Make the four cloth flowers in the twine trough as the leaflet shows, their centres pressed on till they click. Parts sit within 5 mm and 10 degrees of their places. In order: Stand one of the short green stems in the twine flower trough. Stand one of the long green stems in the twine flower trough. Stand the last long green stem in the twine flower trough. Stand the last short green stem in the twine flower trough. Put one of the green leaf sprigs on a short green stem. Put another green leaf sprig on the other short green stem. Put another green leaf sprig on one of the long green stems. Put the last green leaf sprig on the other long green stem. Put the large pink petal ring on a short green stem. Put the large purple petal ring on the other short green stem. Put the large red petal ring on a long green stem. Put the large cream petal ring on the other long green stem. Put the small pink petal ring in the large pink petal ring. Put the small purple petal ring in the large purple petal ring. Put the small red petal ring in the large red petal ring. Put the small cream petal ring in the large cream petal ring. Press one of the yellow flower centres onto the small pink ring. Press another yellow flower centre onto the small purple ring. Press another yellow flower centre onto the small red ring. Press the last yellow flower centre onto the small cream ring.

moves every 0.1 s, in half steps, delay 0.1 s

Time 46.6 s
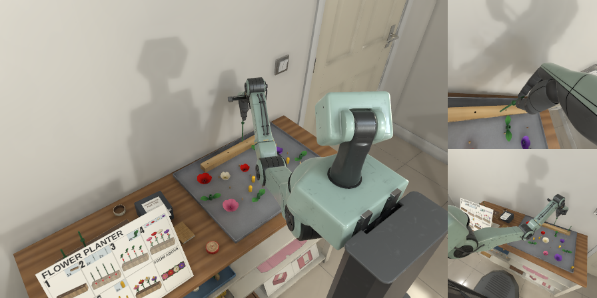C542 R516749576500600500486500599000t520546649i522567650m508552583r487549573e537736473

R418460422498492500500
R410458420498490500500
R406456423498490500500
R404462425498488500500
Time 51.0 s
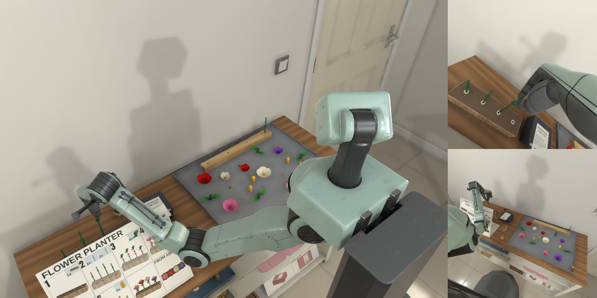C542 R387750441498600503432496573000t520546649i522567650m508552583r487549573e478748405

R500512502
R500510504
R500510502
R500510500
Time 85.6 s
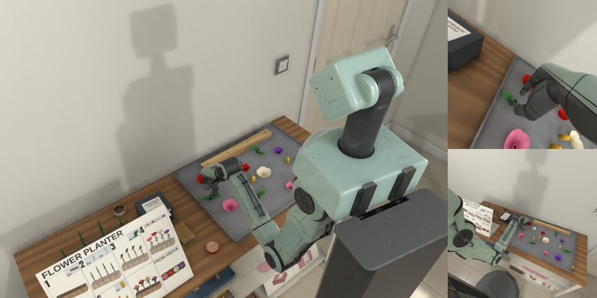C542 R483791502500600500448501586015t519532649i520580650m508552590r487548580e545762410

R500532500
R501522498
R500512500
hold
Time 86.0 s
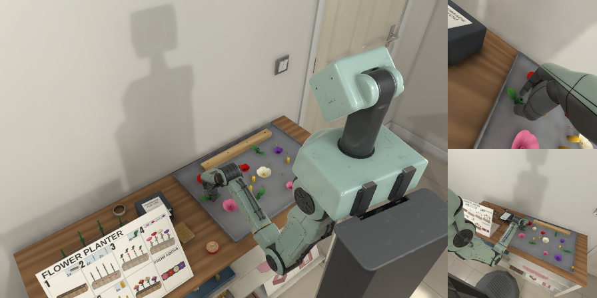C542 R483797502500600500449500586015t519532649i520580650m508552590r487548580e546762408

hold
hold
Rt500505500i500496500
Rt500506500i500494500
Rt500506500
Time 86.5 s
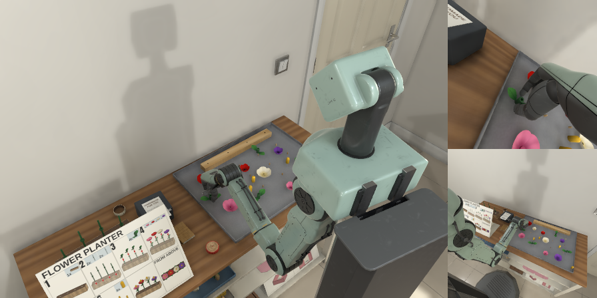C542 R482798502500600500449500586010t519536649i521577650m508552590r487548580e546762408

Rt500505500i501494500
Rt500504500i501495500
Rt500502499i500496499
Rt500504499i500495499m500500497r500500497
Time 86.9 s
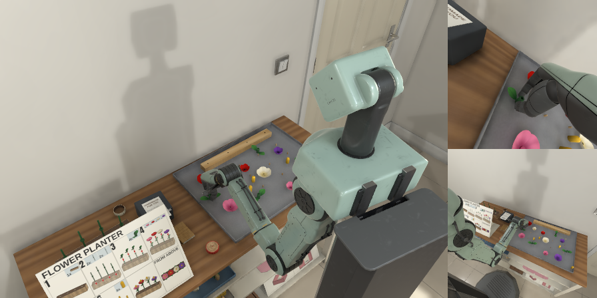C542 R482798502500600500449500586002t520540649i521571650m508552590r487548580e546762408

Rm500500496r500500496
Rt500504499
Rt500504499m500500496r500501497
hold
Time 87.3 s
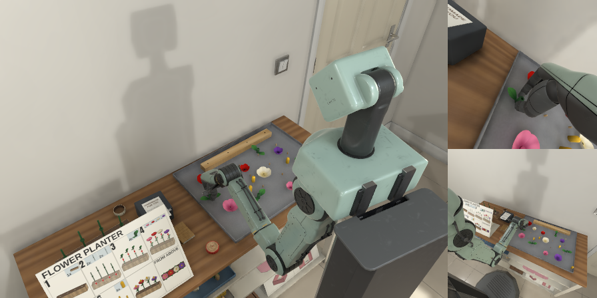C542 R482798502500600500449500586001t520541648i521570650m508552586r487548576e546762408

Rr500501498
R500496500
R500486500
R500474500
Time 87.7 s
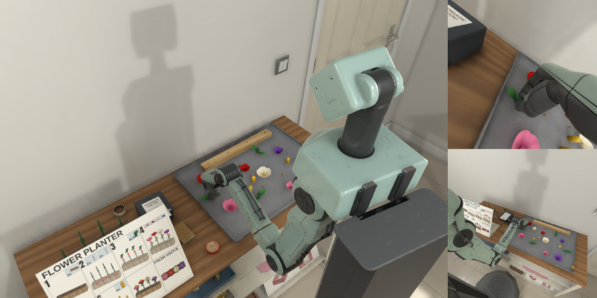C542 R482797502500600500449500586001t519541648i521570650m508553583r487550573e546762408

R500460500
R500458500
R500470500
R500484500
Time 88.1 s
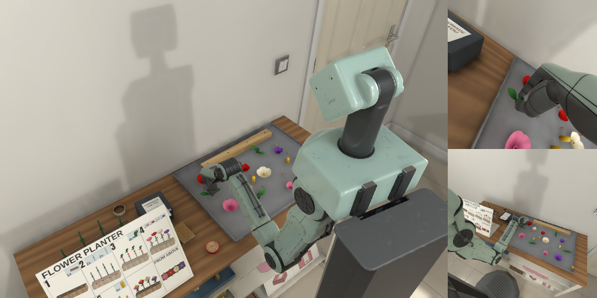C542 R482789502500600501449499586001t519541648i521570650m508553583r487550573e545762410

R500492500
hold
hold
hold
R491496495500498500500
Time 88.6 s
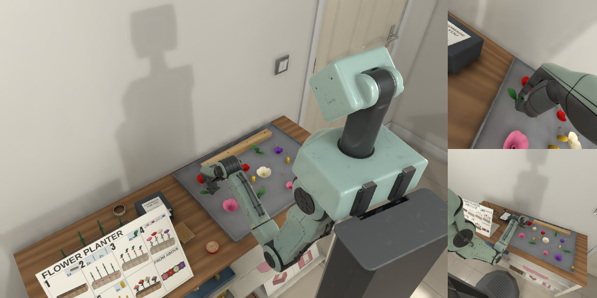C542 R482788502500600500449500586001t519541648i521570650m508553583r487550573e545762410

R480490487500494500500
R461478476500484500500
R446470466500474500500
R437464461499466502500
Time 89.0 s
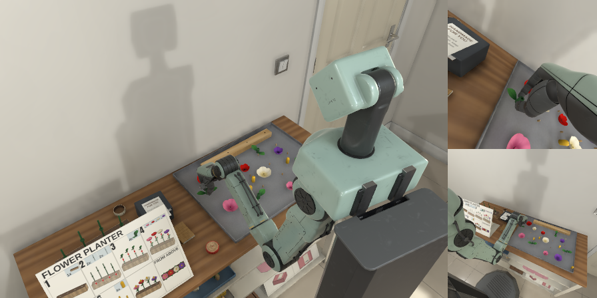C542 R478785499500600501444499583001t519541648i521570650m508553583r487550573e543762411

R435460460498458504500
R438460464498454504500
R441466466498454504500
R444472469498454504500
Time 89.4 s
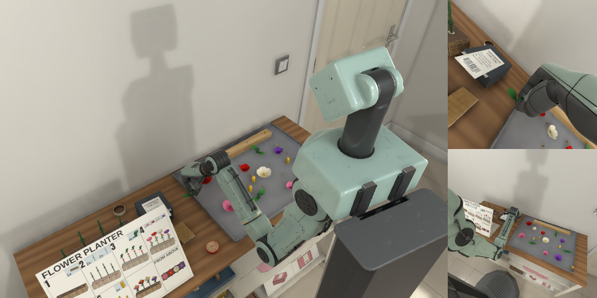C542 R464777490499600500422499562001t519541648i521570650m508553583r487550573e538760415

R446476470498454504500
R446478470498454504500
R446480473498454504500
R448482474498454504500
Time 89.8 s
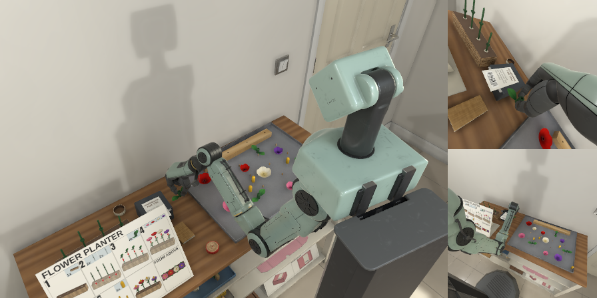C542 R452771483497600499405498532001t519541648i521570650m508553583r487550573e532756421

R448482474498454504500
R449482472498454504500
R449484472498454504500
R449484472498454504500
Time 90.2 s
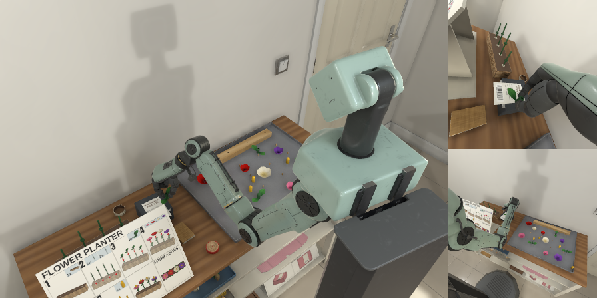C542 R440767477496600497400496497000t519541648i521570650m508553583r487550573e523751428

R447484471498454504500
R446482470499456502500
R445482468499456502500
R445480463498454504500
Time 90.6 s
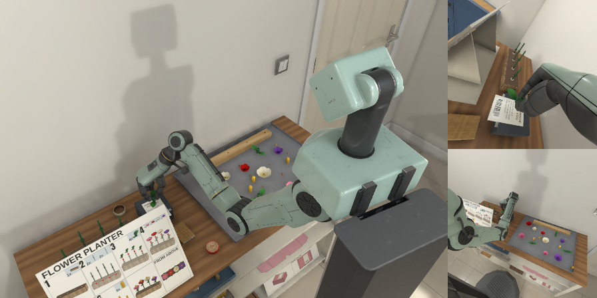C542 R428764471496600495407494463000t519542648i521569650m508553583r487550573e513743434

R442478459498454504500
R437474457498456504500
R435472453498458504500
R435472453499464502500
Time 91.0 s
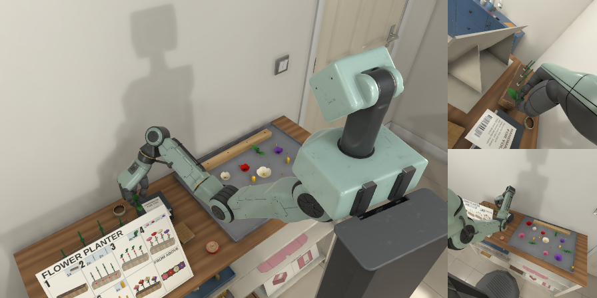C542 R415759462496600493426492433000t519542648i521569650m508553583r487550573e499732438

R439472458501472503500
R456478472501482503500
R475486484499490502500
R489494492
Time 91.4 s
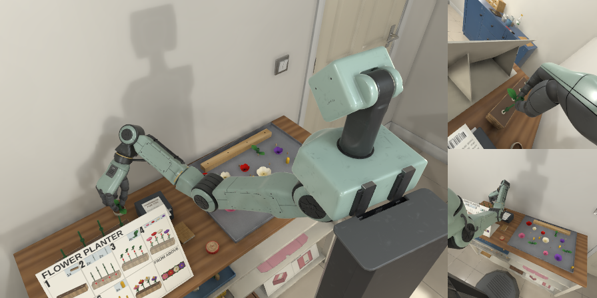C542 R402754453497600492444491418000t519542648i521569650m508553583r487550573e486717439

hold
hold
hold
R501508503
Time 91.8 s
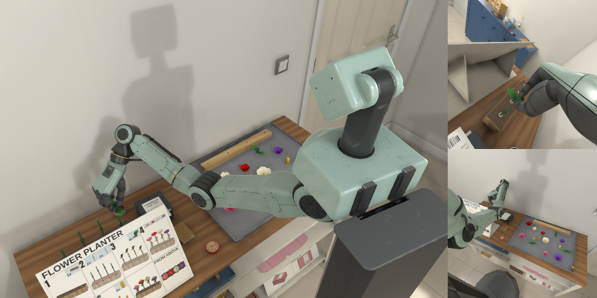C542 R401753452496600491444491417000t519542648i521569650m508553583r487550573e486717438

R502516505
R503526506497502501500
R503530506496502500500
R503526504
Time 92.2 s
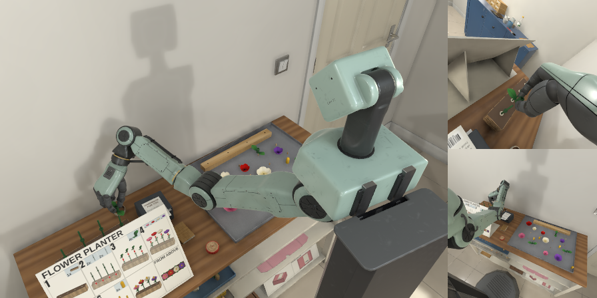C542 R402757453496599490444490418000t519542648i521569650m508553583r487550573e487718439

R500516500
R499512497
R495508497
R494508499
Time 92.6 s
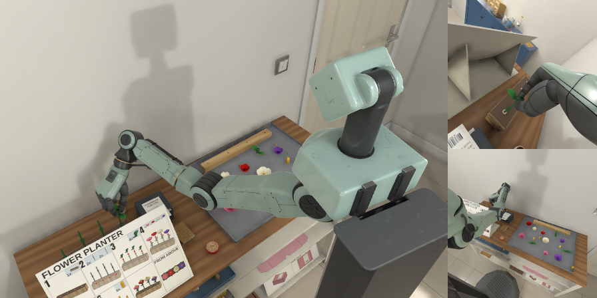C542 R402761453497599489443489418000t519542648i521569650m508553583r487550573e487718439

R495508497
R496508498
R498508499
hold
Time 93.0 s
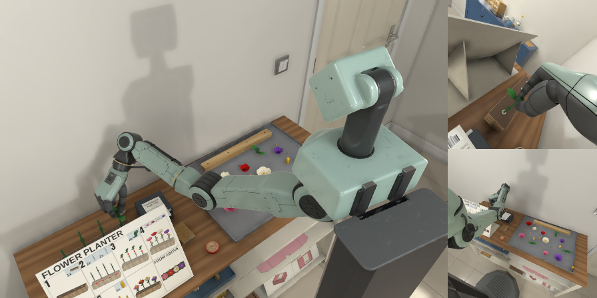C542 R400763452496599489444489418000t519542648i521569650m508553583r487550573e486717439

hold
hold
R502506501
R503516499t501503500i500496499m500500499
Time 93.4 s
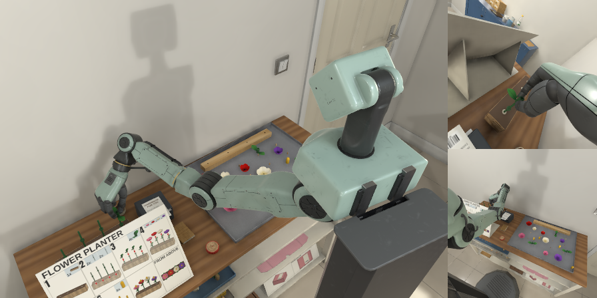C542 R400764452496599489444489418000t519542648i521569650m508553583r487550573e486718439

R503524499
R502528501
R502526501i500498499
R501524498t500502499i500499499m500500501r500500501
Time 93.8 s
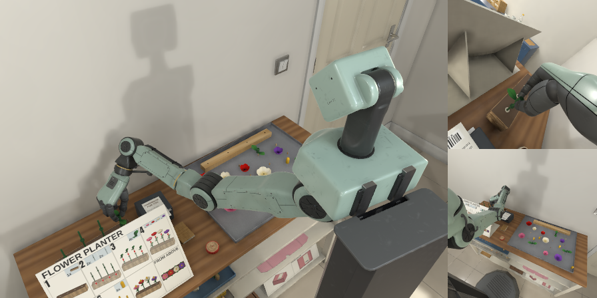C542 R401769452497599489443489418000t520541649i522569650m508553582r487550573e487718438

R500520500m500500502r500499502
R500518500i500499500m500500503
R500514500t500503500i500497500r500499502
R500512500t500503499i501496499r499500500
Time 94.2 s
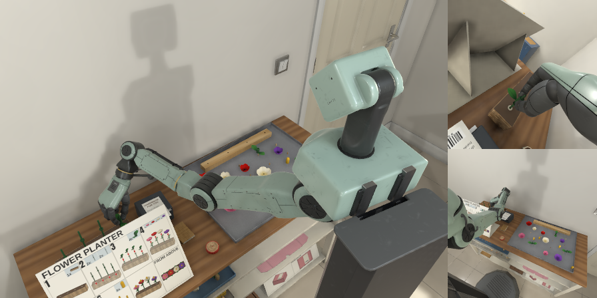C542 R401773452497599489443489418000t520542648i521570650m508553585r487549575e487719438

R500508500m500500499r500501499
Rt500503499
Ri500498500
Rt500504499i500497499
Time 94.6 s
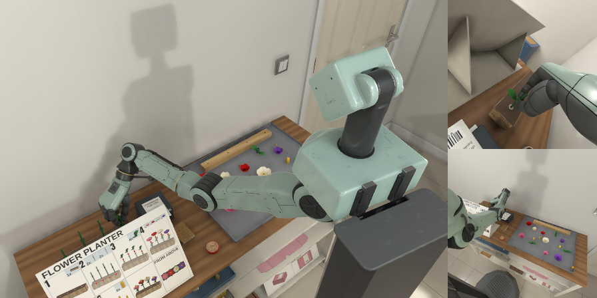C542 R401775452496599489443489418000t520542648i522569650m508553584r487550575e487719438

Ri500497499
Rt500501500i500499500
Rt500499500i501500500
Ri500501500
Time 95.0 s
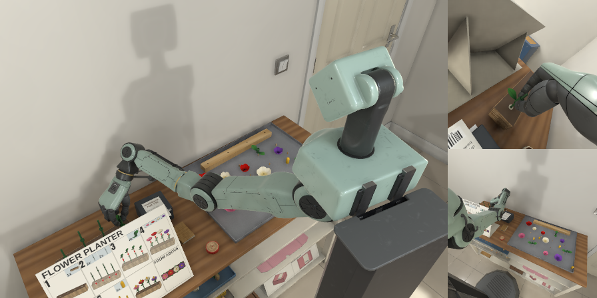C542 R401775452496599489443489418000t520542649i521570651m508553584r487550575e487719438

Rt500498500
Ri500501500
Rt500497500i500503500
Rt500496500i499505500m500500502r500500502
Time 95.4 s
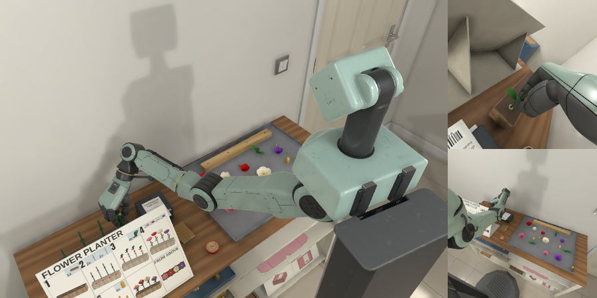C542 R401775452496599489443489418003t520539649i522571650m508553584r487550575e487719438

Ri499505500m500500503r500499503
Rr500499504
Rm500500503
Rr500500502
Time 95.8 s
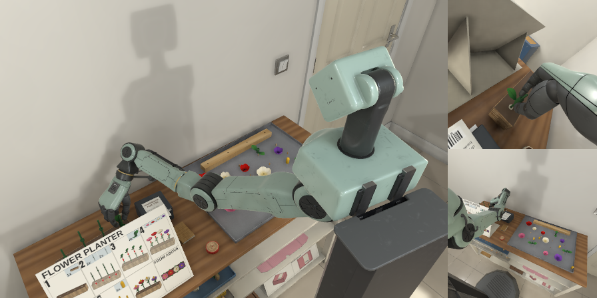C542 R401775452496599489443489418009t520536649i521576650m508553587r487549578e487719438

hold
Rm500500501
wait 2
R500488500t500497500i499503500
R502472501t500496500i499504500
R502446501t500497500
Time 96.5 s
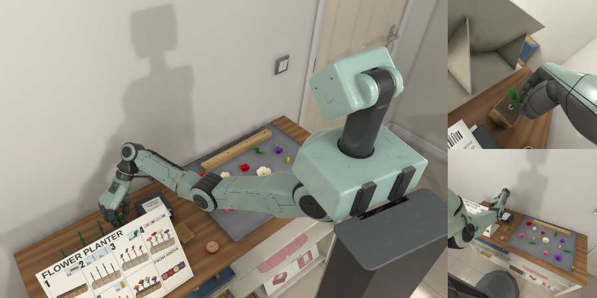C542 R401774452496599489443489418010t520535649i521577650m508552590r487549579e487719438

R506430506
R535436535500508500500
R569454570500516500500
R589468587499522497500
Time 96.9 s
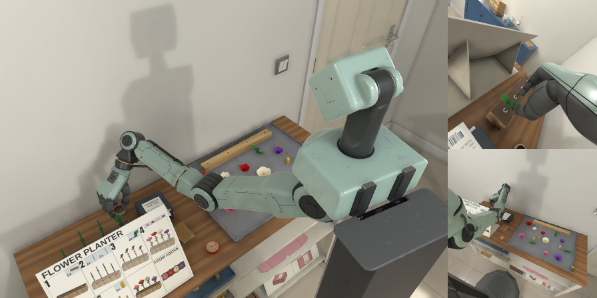C542 R406760458495599490440489421015t519532649i520580650m508553590r487549580e492722441

R593472592497526496500
R592478591499530497500
R588482589500534496500
R590486590500540496500
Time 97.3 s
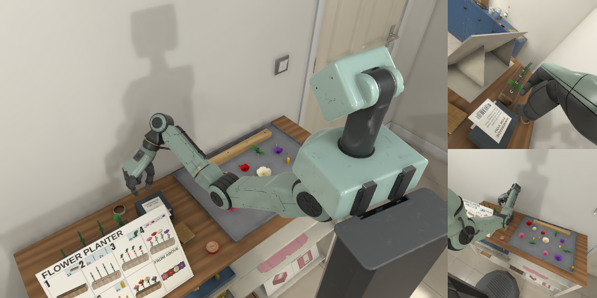C542 R423754475494599491427490433015t519532649i520580650m508553590r487549580e502728447

R591492593500542496500
R591500593500544496500
R586504593500544496500
R586510588500546496500
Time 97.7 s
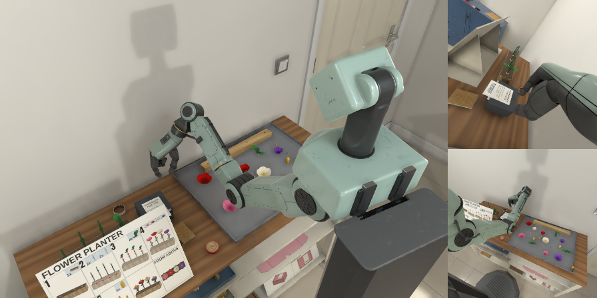C542 R443752495494600492409492459015t519532649i520580650m508553590r487549580e516733452

R584514584502546496500
R583518582503546495500
R585522578503546495500
R584526576502546496500
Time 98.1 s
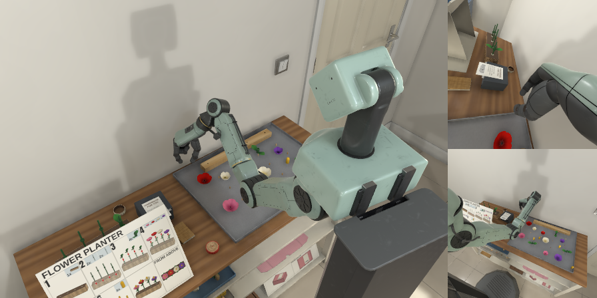C542 R461755514495600495400494493015t519532649i520580650m508553590r487549580e527736454

R586530572502546496500
R589532571502546496500
R591534570503546495500
R595536568503546495500
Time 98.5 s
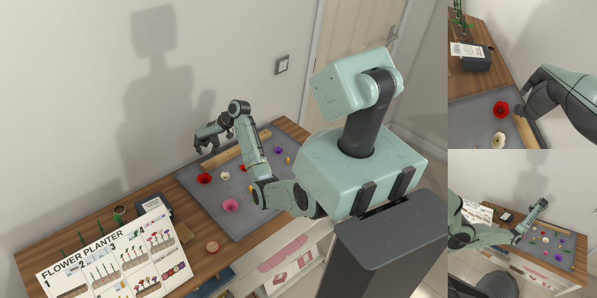C542 R483762532495600497405497532015t519532649i520580650m508553590r487549580e540740454

R600536568502546496500
R602536567502544496500
R603536565503542495500
R603538565503538495500
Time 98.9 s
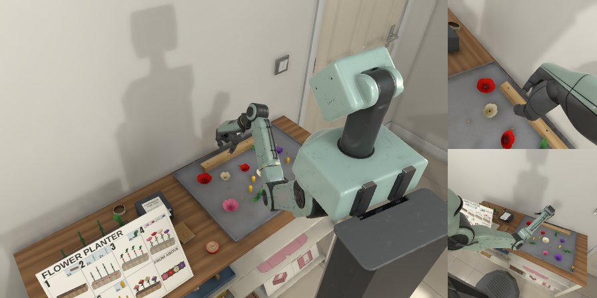C542 R502768546497600498419499559015t519532649i520580650m508553590r487549580e546742454

R604536568502536496500
R602532572504532497500
R596530571505528496500
R580524566502522496500
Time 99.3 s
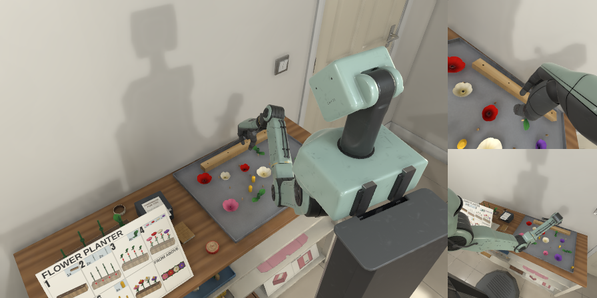C542 R528777562499600499440500580015t519532649i520580650m508553590r487549580e555738459

R564518558502514496500
R542512544504508497500
R524506527503504499500
R508502514
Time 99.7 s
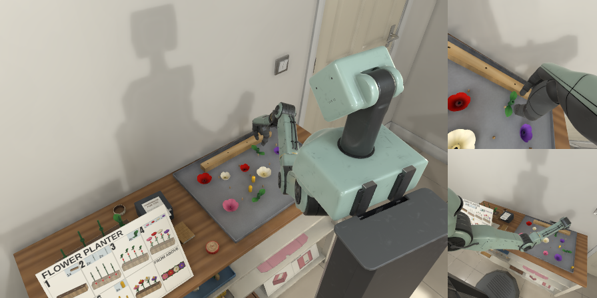C542 R540780573500600499448500585015t519532649i520580650m508553590r487549580e559733465

hold
hold
hold
R496508500501502498500
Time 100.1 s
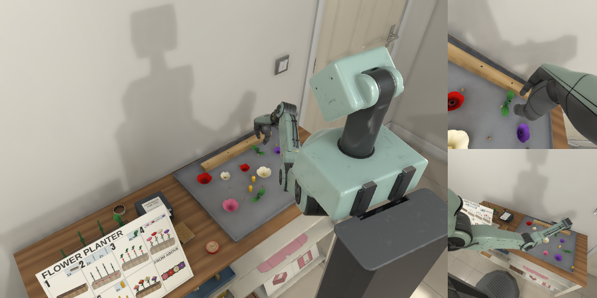C542 R541781575500600500448500585015t519532649i520580650m508553590r487549580e559731466

R492518502
R485534506
R480546507
R486550504
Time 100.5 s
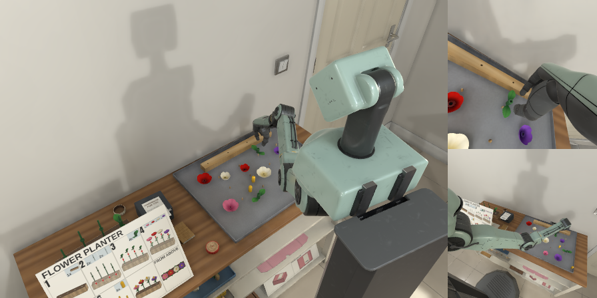C542 R539786575500600500449500586015t519532649i520580650m508553590r487549580e558731466

R495544502
R500532500
R501520498
R501510498
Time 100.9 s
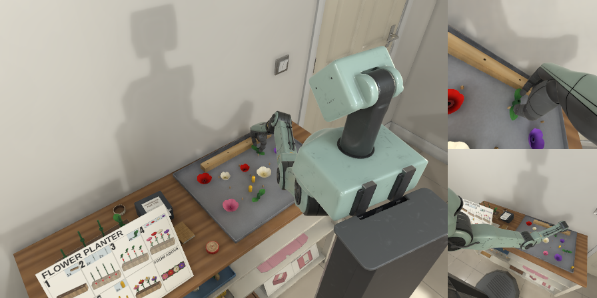C542 R538794576500600500449500586015t519532649i520580650m508553590r487549580e557730467

R500504500
R500502500
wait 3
R500502500
Ri500501499
hold
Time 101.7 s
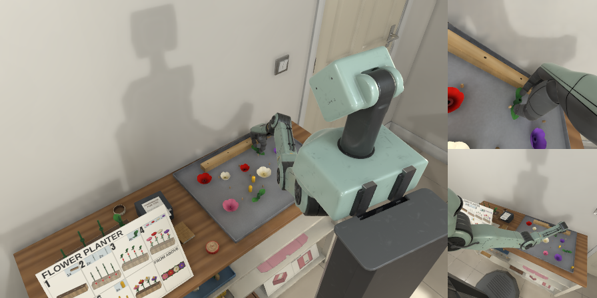C542 R538796576500600501449500586015t519532649i520580650m508553590r487549580e557730467

hold
hold
Rt500503499m500500499
Rt500504499i500499500m500500497r500500497
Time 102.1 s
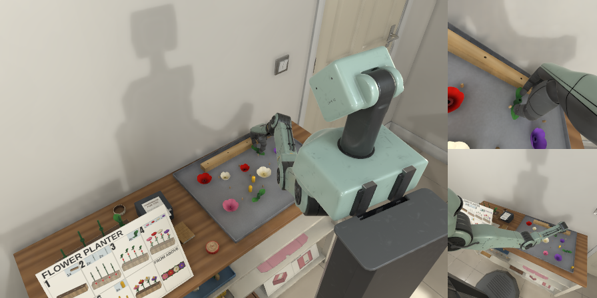C542 R538796576500600500449500586015t519532649i520580649m508553590r487549580e557730467

Rm500499496
Rm500500496r500500496
Rt500498501i500502501m500500503r500500503
Rt500501501i500499501
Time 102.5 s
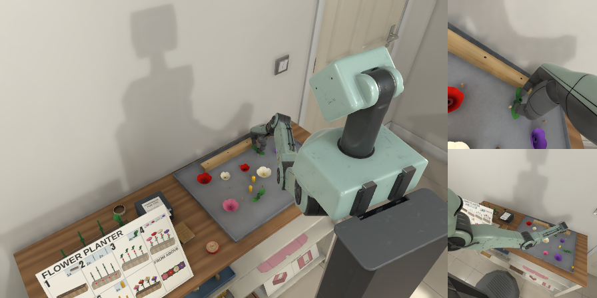C542 R538796576500600500449500586011t519536648i521579649m508552586r487549577e557730467

Rt500502501i500495501
R501498498t500504500i501491500
R500488500t500504500i501494500
R500474500t500504500i501495500
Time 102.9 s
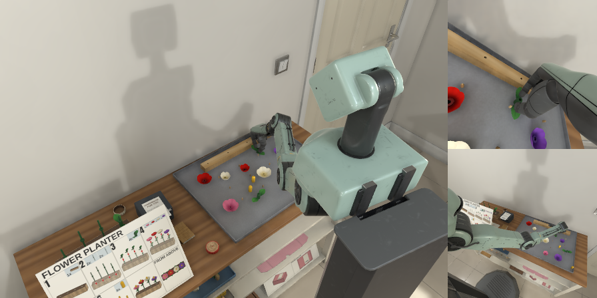C542 R538795576500600500449500586004t520539649i521572650m508552590r487549580e558731466

R498458499t500500499i500499500
R498464499t500503499i500495499m500500498r500500498
R500482500t500501500i500499500m499500500r500499500
Ri500498499m500500499r500500499
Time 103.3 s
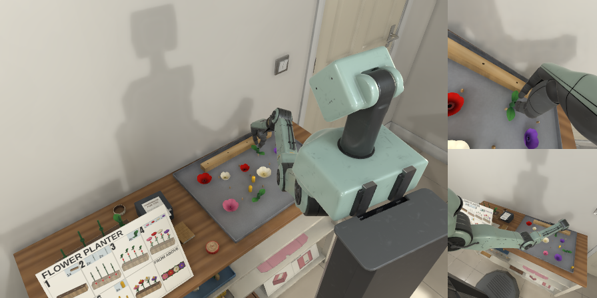C542 R538788576500600501449500586000t520542648i522568650m508552589r487549579e557731466

Rt500501500i500498499m500500498r500500498
R500498500r500501497
R504492497t500498500i500503501r500500499
R506484497t500493501i499510501m500500501r500500502
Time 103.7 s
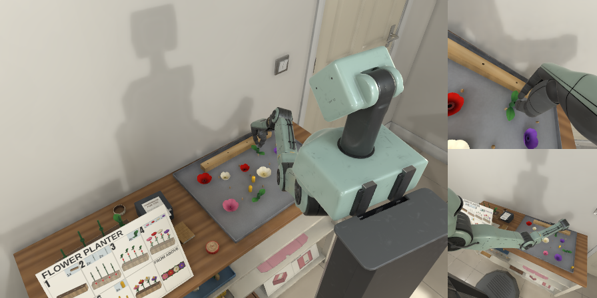C542 R538787576500600501449500586000t520542648i522567649m508553587r487549577e558731466

R512474495t499490501i498513501m500500502
R514468496t500493500m500500502
R513474498t500496500
R508484498
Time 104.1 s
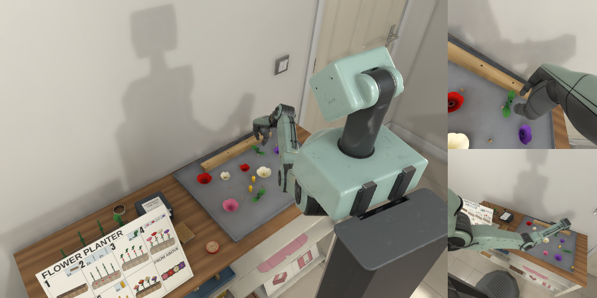C542 R541782575500600501449499586014t519533649i520579650m508553589r487549579e559732465

R504492497
hold
hold
R500500500499500502500
hold
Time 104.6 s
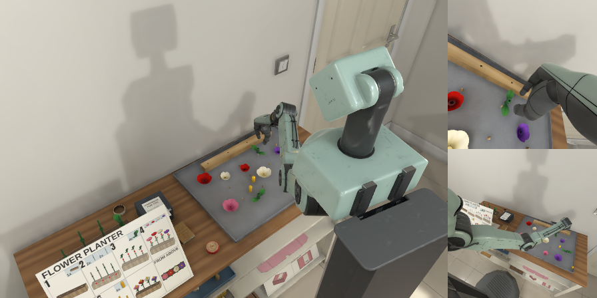C542 R541781575500600500449500586015t519532649i520580650m508553589r487549579e559732465

R499502502
R495510502
R491520504
R485536507
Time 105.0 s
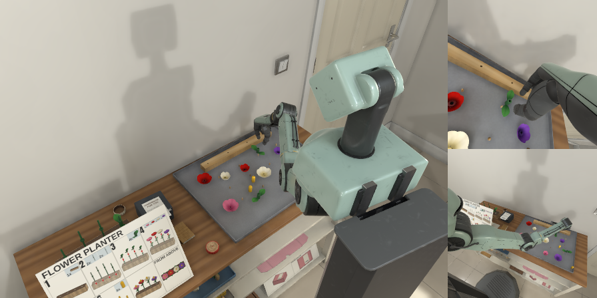C542 R541782575500600500449500586015t519532649i520580650m508553589r487549579e559732466

R482546508
R488548505498500499500
R495542502
R500532500
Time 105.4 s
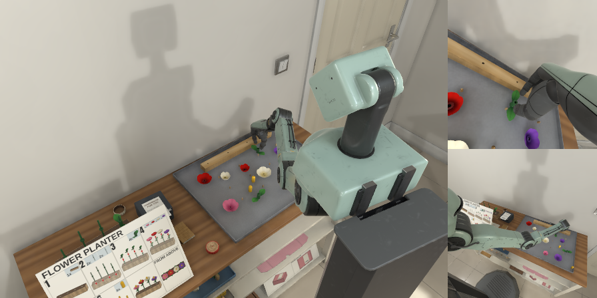C542 R538791576500600499449501586015t519532649i520580650m508553589r487549579e558730467

R501520498
R500508500502500501500
R500502500
hold
